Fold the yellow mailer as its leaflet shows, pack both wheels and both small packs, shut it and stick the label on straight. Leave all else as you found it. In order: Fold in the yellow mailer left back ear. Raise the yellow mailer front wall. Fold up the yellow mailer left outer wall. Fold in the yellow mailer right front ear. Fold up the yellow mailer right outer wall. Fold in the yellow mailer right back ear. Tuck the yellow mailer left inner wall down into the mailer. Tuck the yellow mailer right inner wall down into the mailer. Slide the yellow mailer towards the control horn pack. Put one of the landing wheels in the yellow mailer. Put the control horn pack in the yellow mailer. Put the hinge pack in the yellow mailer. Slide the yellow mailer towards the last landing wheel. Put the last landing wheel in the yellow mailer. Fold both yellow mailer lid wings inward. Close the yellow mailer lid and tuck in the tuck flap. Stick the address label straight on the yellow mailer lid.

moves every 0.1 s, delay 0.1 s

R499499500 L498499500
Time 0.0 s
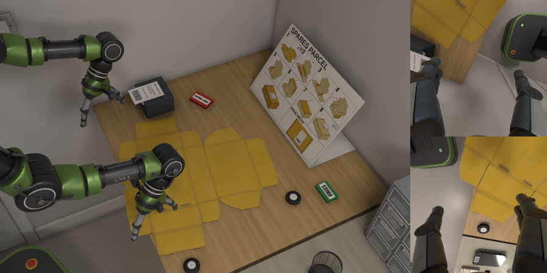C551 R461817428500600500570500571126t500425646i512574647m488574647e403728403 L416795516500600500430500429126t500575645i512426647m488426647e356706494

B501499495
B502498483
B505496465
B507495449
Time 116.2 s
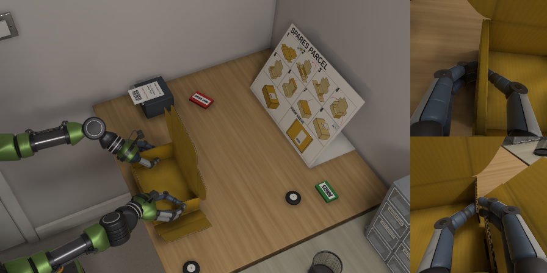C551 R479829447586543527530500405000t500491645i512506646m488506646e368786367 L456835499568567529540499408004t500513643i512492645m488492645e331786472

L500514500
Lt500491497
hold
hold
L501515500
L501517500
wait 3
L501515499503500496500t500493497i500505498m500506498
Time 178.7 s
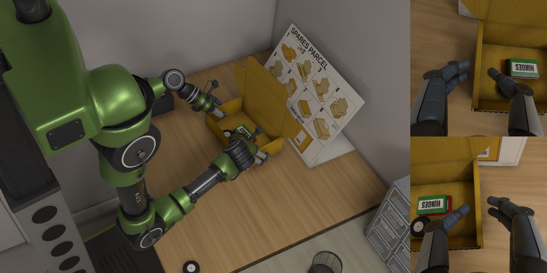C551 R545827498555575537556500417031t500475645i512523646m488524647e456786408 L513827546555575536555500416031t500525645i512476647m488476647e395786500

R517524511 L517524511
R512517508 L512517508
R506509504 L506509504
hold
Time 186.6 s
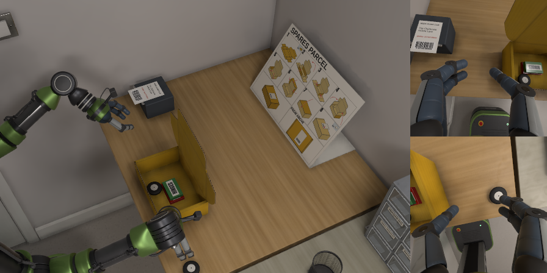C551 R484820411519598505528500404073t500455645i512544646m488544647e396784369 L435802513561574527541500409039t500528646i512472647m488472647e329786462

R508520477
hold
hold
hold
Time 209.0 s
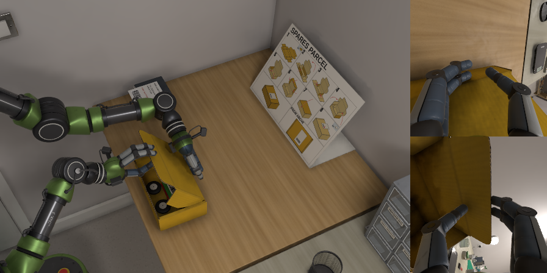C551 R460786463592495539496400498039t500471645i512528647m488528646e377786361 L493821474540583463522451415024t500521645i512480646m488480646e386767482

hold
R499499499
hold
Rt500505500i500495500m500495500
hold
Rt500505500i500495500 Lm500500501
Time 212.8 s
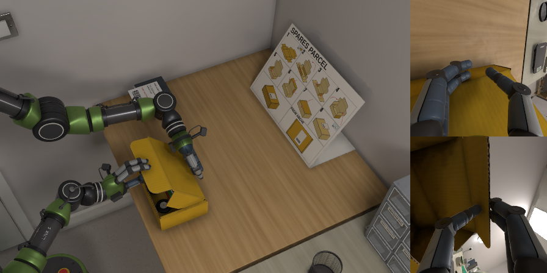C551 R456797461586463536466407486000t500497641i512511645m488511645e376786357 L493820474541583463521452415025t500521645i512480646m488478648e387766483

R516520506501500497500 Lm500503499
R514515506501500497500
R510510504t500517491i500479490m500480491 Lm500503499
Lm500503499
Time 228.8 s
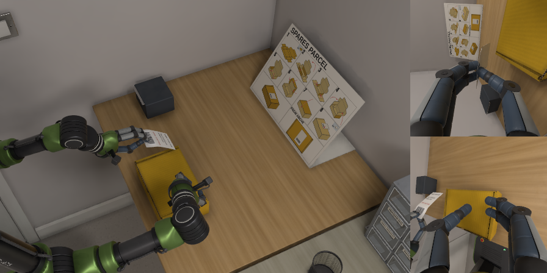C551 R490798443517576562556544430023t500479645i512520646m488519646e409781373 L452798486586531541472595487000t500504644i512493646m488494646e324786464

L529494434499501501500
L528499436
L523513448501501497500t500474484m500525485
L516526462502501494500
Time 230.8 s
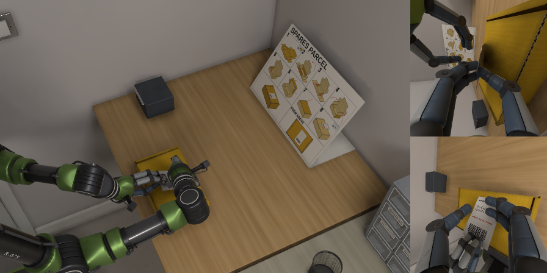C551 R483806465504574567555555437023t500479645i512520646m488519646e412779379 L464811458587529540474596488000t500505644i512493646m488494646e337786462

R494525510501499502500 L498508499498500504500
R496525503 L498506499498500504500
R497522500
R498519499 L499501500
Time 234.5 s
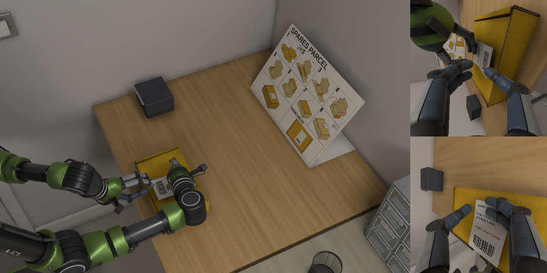C551 R481816469501573568554557438023t500479645i512520646m488519646e414777382 L453812453582542538462591482020t500519645i512482647m488482647e334786463

L473519488498500505500
L478531490497500505500
L483542492497500506500
L486545494497500506500
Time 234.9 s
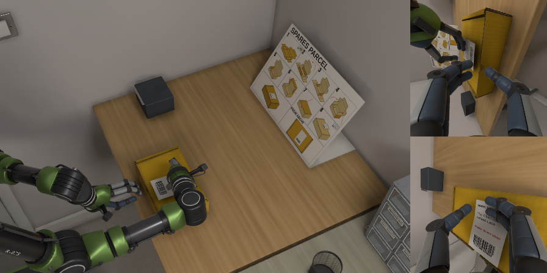C551 R481816469501573568554557438024t500479645i512520646m488520646e414777382 L444818449580547537458589480021t500519645i512482647m488482647e329786465

L491534495
hold
L498507499
L499502500
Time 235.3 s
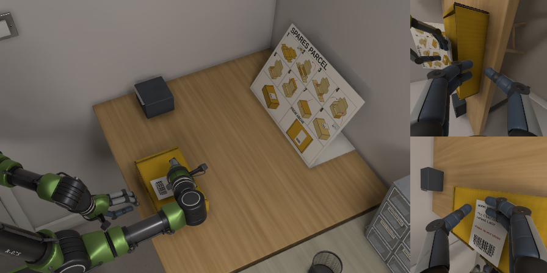C551 R481816469501573568554557438024t500479645i512520646m488520646e414777382 L441828448578551536454586479021t500519645i512482647m488482647e327786466

hold
hold
Rm500529504 L508502504
L517504508
L524505511
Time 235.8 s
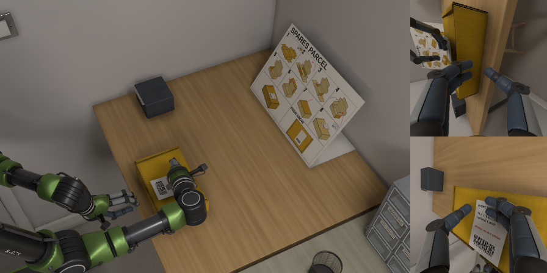C551 R481816469501573568554557438024t500479645i512520646m488520646e414777382 L441829448578551536454586479021t500519645i512482647m488482647e327786466

R498508499 L525505511
R493508497m500529504 L518504508
R486507494
R480508491m500528504
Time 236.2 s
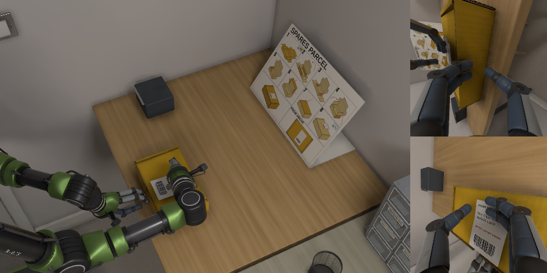C551 R481816469502573569554557438024t500479645i512520646m488520647e413778381 L449830452578551536454586479021t500519645i512482647m488482647e333786464

R475508488m500527504
R474509488 L499499500
R474509488m500525503
R475509489
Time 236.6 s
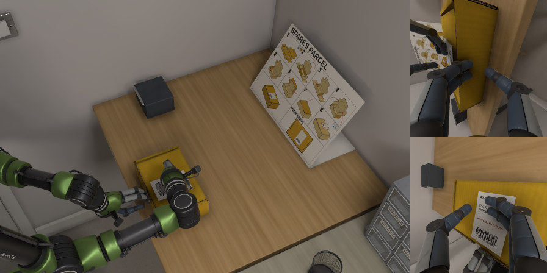C551 R476815467502573569555556438025t500479645i512520646m488523648e408780379 L450830452578551536454586479021t500519645i512482647m488482647e333786464

R474509489m500523502
R473510489m500522502
R473509489m500521502
R474508489m500520502
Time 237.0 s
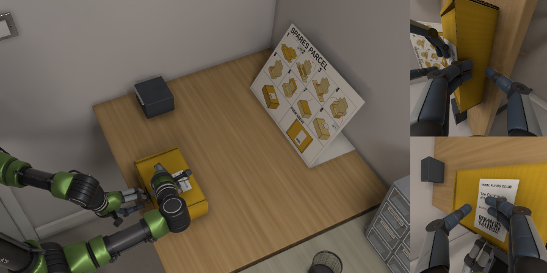C551 R470815464502573569555556438026t500479645i512520646m488524648e401783376 L450830452578551536454586479020t500519645i512482646m488482646e333786464

R476508490m500519502 Li500499500m500499500
R482507493m500519502
R488505495m500517502 L499499500
R494497498 L492496496i500498501
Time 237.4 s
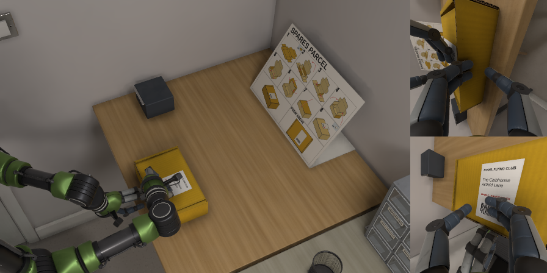C551 R463816461502573569555556438026t500479645i512520646m488524648e395784372 L450830452578551536454586479020t500519645i512482646m488482646e333786464

R501488501m500516501 L484492493
R514485507m500514501 L479489490i500499500
R529486514m500509501 L478487490i500501500
R541490519m500493499 L480487491
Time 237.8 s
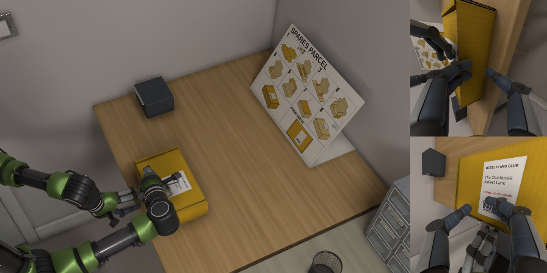C551 R463814461501573568554557438031t500479645i512520646m488535649e395784373 L446829450578551536454586479021t500519645i512481647m488481646e330786465

R546496521m500485498 L482487492
R543503520m500485497 L485488493
R536511516m500490498 L487490494
R523517511
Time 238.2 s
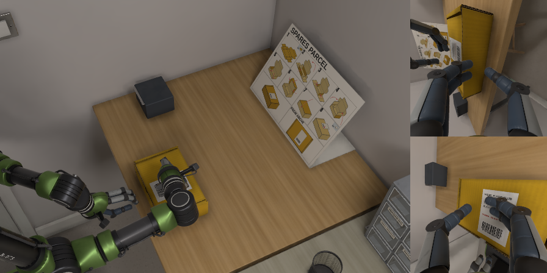C551 R477812467501573568554557438026t500479645i512520646m488525648e409780379 L441825447578551536454586479021t500519645i512482647m488481646e327786466

R511519505 L495496498500500500500
R503514502
hold
hold
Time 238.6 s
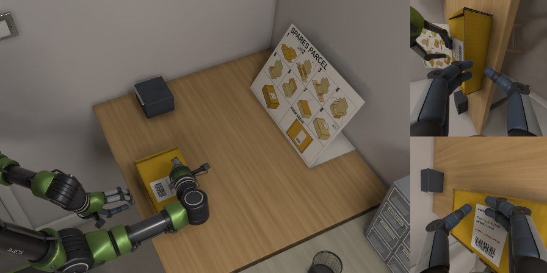C551 R483817470501573569554557438022t500479645i512520646m488516645e415777382 L438823446578551536454586479021t500519645i512482647m488481646e325786467

Rm500506502
Rm500508503
Rm500509503
Rm500510504
Rm500512504
R497496501t500491500i500509500m500523504 Lt500509500i500491500m500492500
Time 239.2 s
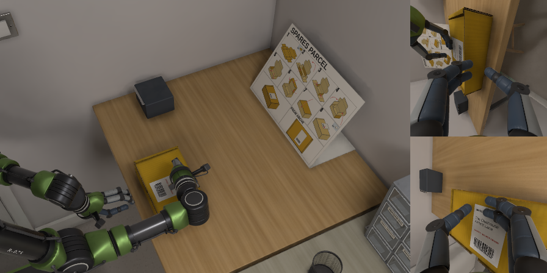C551 R483817470501573568554557438021t500479645i512520646m488514644e415777382 L438823446578551536454586479021t500519645i512482647m488481646e326786467

R496482500t500483500i500518500m500535502 Lt500517500i500483500m500483500
R494468496500500499500t500484500m500539501 L498499502t500518500i500482500m500482500
R493459489499500498500m500535499 L495496506499499499500
R490459477498502495500m500519498 L488492515497498496500m500494500
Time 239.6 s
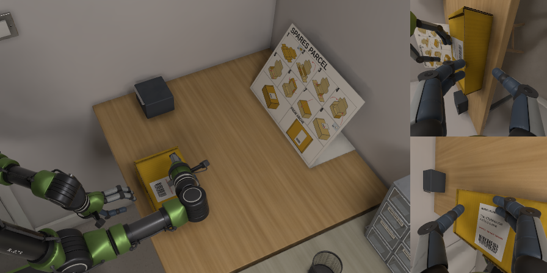C551 R482811470501573568554557438059t500464645i512535647m488545647e414777382 L438823447578551536454586478052t500536646i512466647m488466647e325786467

R487464461497504492500m500494500 L480485528495496492500
R484470447496505489500m500484501 L472480539493495489500
R482474439495506487500m500484501 L468476546492494488500
R482475436494506486500 L466474549491494487500
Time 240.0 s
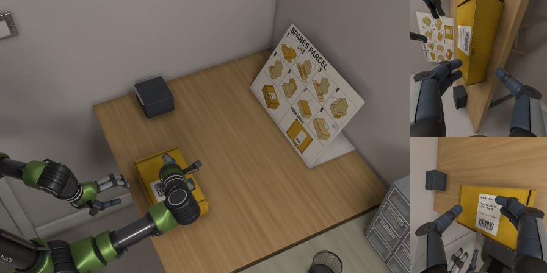C551 R478799455513575565557548433061t500461645i512537646m488542647e403782374 L431817458581546537463588470059t500539645i512463647m488463647e312784471

R482476435493506486500m500496500 L466474550491493487500
R483477434493506486500 L466474550492493486500
R483477434493506486500 L466474549492493486500
R486481444494506488500 L471478541494494488500
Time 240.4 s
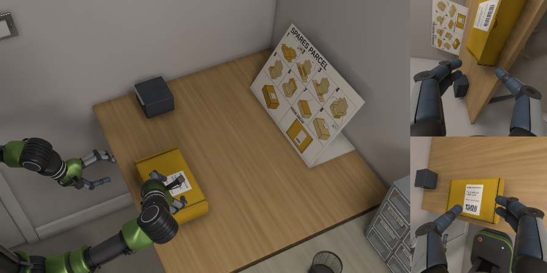C551 R474793437527576559558536427059t500461645i512537646m488538647e393785369 L422810472584540538476589460059t500539645i512463647m488463647e297779470

R490487464 L481485526
L491492512
R499499495
hold
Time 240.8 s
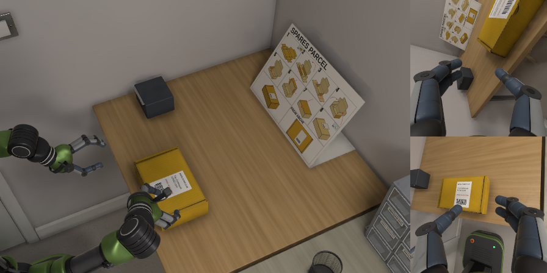C551 R471788425536576554558528423059t500461645i512537646m488538647e385786365 L416805480585534540485588456059t500539645i512463647m488463647e285774462

hold
L499500500
hold
hold
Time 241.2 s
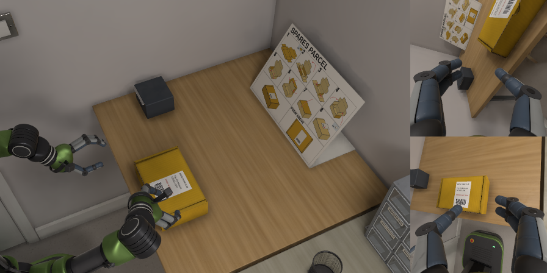C551 R472789425536576554558528423059t500461645i512537646m488538647e385786365 L416805480585534540485589456059t500539645i512463647m488463647e285774462

hold
hold
hold
hold
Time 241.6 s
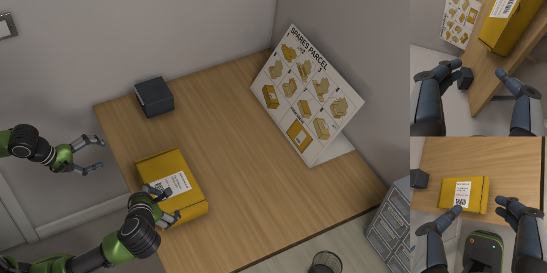C551 R471789425536576554558528423059t500461645i512537646m488538647e385786365 L416805480585534540485589456059t500539645i512463647m488463647e285774462

hold
hold
hold
hold
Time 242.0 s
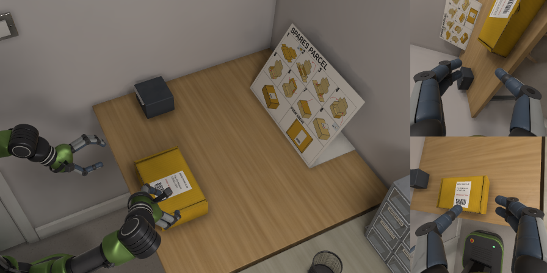C551 R471789425536576554558528423059t500461645i512537646m488538647e385786365 L416805480585534540485589456059t500539645i512463647m488463647e285774462

done
